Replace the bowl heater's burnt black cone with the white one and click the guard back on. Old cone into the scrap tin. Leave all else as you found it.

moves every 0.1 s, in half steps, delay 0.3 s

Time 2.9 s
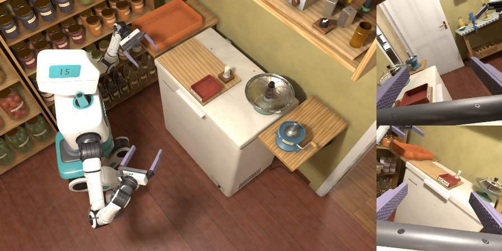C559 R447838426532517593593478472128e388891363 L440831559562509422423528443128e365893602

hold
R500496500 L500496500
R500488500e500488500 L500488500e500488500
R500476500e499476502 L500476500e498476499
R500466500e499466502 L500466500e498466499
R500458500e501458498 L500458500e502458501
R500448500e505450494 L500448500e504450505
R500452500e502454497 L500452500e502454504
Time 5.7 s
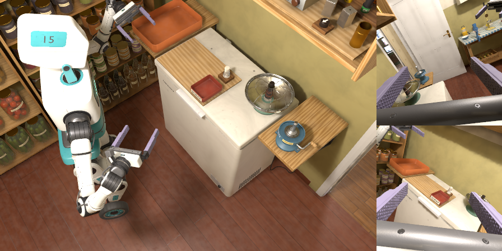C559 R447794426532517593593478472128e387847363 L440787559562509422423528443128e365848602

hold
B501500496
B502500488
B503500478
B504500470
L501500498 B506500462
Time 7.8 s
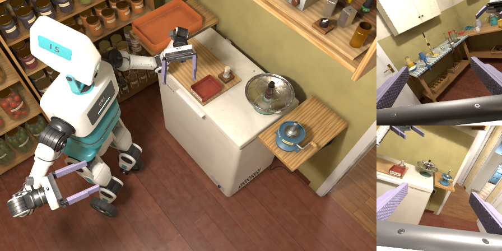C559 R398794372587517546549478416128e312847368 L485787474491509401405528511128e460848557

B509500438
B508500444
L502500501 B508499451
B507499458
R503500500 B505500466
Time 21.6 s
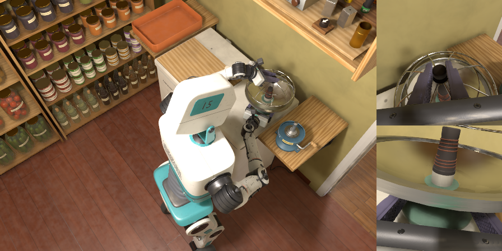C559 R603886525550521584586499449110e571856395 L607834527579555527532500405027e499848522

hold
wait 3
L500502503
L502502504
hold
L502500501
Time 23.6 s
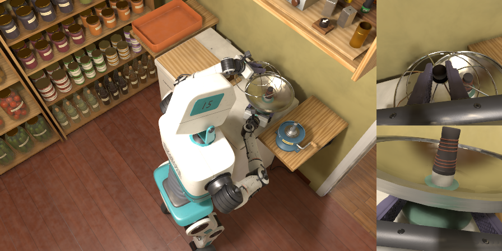C559 R603886525550521584586499449110e571856395 L585833543571555544553499415027e482848526

L409508572499470502500
L409508569500470503500e447502491
L409508569502470501500e452510484
L409510569500470500500
L407510571499470502500
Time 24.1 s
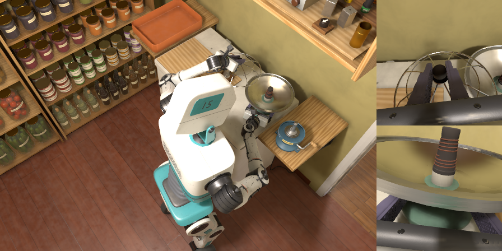C559 R603886525550521584586499449110e571856395 L559835562556555562575500433027e463847525

L407510571499470502500
L407508568502470501500
L408510566502470501500e463502483
L407512568500470500500e460492487
L408516566500472500500e469498485
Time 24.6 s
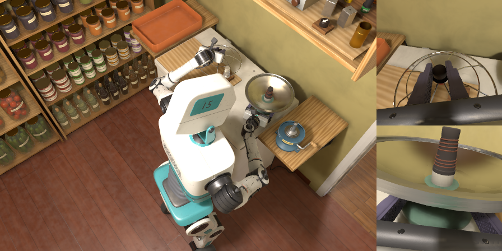C559 R603886525550521584586499449110e571856395 L533838581537555575590500456027e452850519

L415530561500476500500
L425546554502478501500
L441564543502484501500
L456578532499492502500e458506466
L468588523e436476475
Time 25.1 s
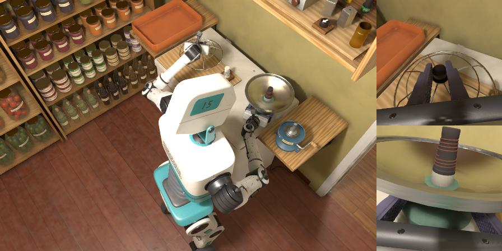C559 R603886525550521584586499449110e571856395 L509843598517555582598500480027e444852513

L475584516500498500500e430452487
L484568511e439438502
L490548507e452426517
L494532505e461412529
L499526502499500502530e475408534
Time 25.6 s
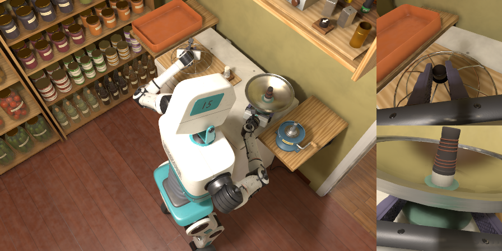C559 R603886525550521584586499449110e571856395 L498864605511555583599500486027e430845508

L504516498e490442523
L503506500e498480509
hold
hold
hold
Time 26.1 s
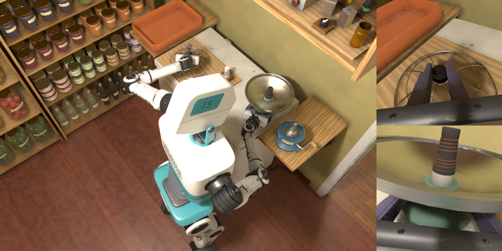C559 R603886525550521584586499449110e571856395 L497871606512555583599500486030e424828513

L502502501
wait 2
L506494499501506498500
L510482497503514500500e487516478
L516470492506524499500e482528464
L528456486510534497500e479534457
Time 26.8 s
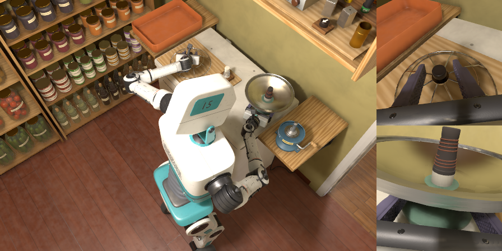C559 R603886525550521584586499449110e571856395 L497871606512555583599501485057e424828513

L547450470514540498500e485544454
L566448452521542498494e496552455
L579456437526536499500e509562457
L585466429527530500500e520568460
L588470426527528500500e531572458
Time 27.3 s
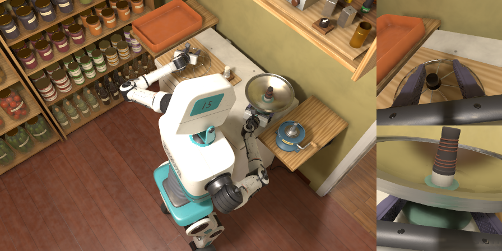C559 R603886525550521584586499449110e571856395 L506860600536547581591502458057e420839502

L588472426527530500500e539572457
L588474426526530502500e548572456
L589474424528530503500e551564461
L591472428527530508500e544538488
L593472435525530516500e535512523
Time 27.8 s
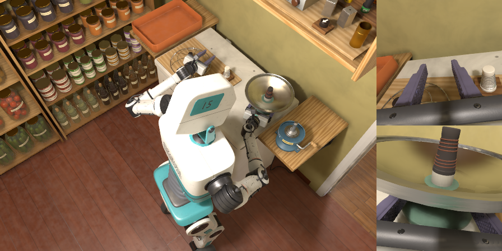C559 R603886525550521584586499449110e571856395 L529850580559527576575517436051e430859490

L598472446525532531500e540492567
L601472455523534542500e544460612
L594476470520532550500
L582482484518528553500
L565486493516522549500
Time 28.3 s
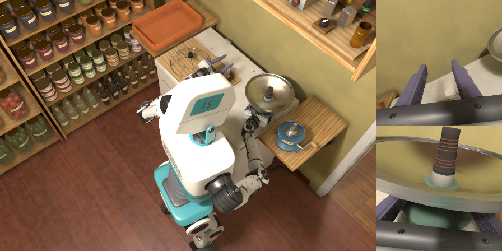C559 R603886525550521584586499449110e571856395 L555842562575522562549545425051e443861502

L547488500512516541500e552392588
L539490504508512536500e557420560
L538490503508512533500
L546490499508516536500
L551490495512520541500
